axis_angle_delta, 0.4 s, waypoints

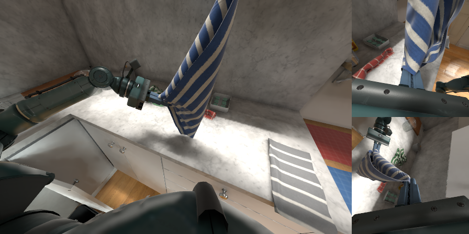R 444 -34 1430, 55 60 -58, 48 35 81, 2. L 451 127 1111, 22 -87 -44, -97 -18 -15, 2. Base. Head 12 42. Camera 111 18 1358, 73 15 -67, 21 -98 0

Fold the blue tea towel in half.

right position: -0.1 -4.1 -2.0; rotation: 0.06 0.33 -0.94 14.7; gripper: 0.0
left position: 1.5 0.3 3.0; rotation: 0.92 -0.39 0.07 14.3
base: 0.0 0.0 0.0
head: 0.2 0.0
